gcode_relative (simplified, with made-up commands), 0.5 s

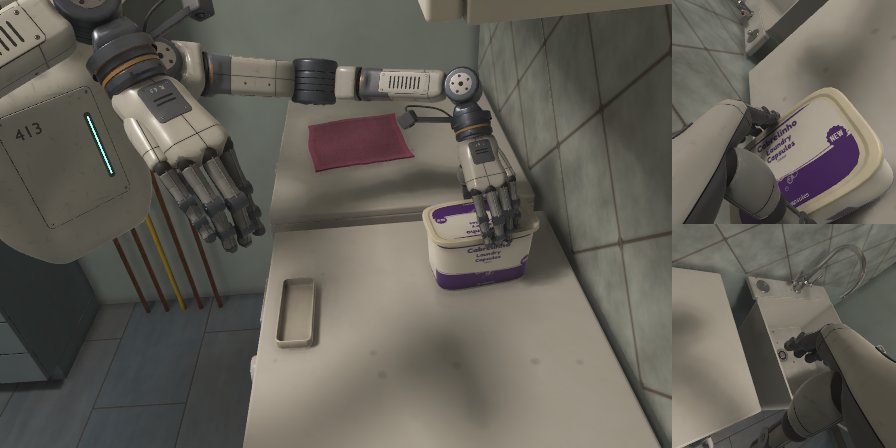R 440 36 376, 0 0 -100, 100 0 0, 96, tips 15 -12 123, 21 106 124, 4 106 125, -13 107 122, -28 104 102. L 481 469 112, 9 2 -100, -78 62 -6, 96, tips 15 15 121, 20 -113 121, 4 -109 123, -13 -109 121, -28 -103 103. Camera 876 -173 690, -61 51 -61, 70 71 -11

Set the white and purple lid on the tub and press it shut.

T2 G91 G1 X0.0 Y0.0 Z0.0 A0.0 B0.0 C0.0 S95.4
T2 M100 (index) 0.4 -1.6 -0.1
T2 M100 (middle) 0.1 -1.2 -0.4
T2 M100 (ring) 0.1 -1.0 0.2
